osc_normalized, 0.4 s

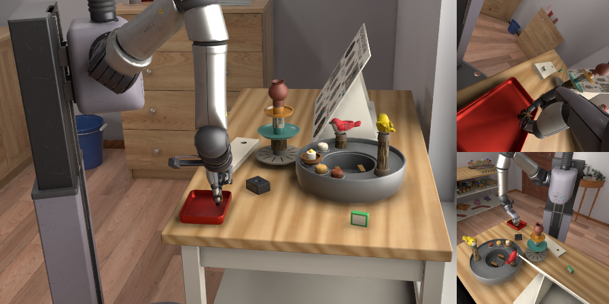R 268 -258 34, 1 2 -100, 31 95 2, 8, tips 13 26 104, 13 55 105, 5 37 53, -8 36 47. Base. Camera 111 -1516 672, 13 91 -39, 99 -16 -5

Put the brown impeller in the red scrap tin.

[0.000, 0.000, -0.008, -0.008, -0.011, 0.003, 0.83, -0.006, -0.072, 0.021, -0.007, 0.071, 0.018, 0.000, 0.000, 0.000, 0.000, 0.000, 0.000, 0.000, 0.000, 0.000]
